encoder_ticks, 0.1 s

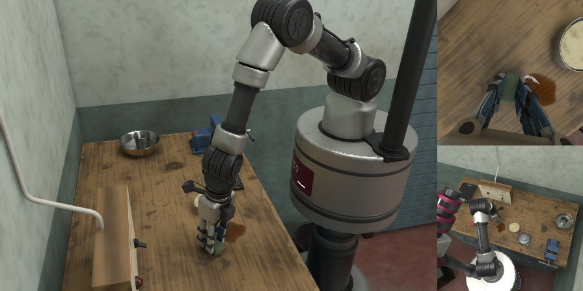R joints -24 52 107 -22 21 98, 469 155 28, 9 -11 -99, -81 -59 -1, 28. Torso joints 121. Camera 619 898 754, -19 -84 -50, -97 22 0
1778,2641,3260,1793,2284,3168,28,121

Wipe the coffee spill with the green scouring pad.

1773,2617,3339,1727,2236,3241,25,121
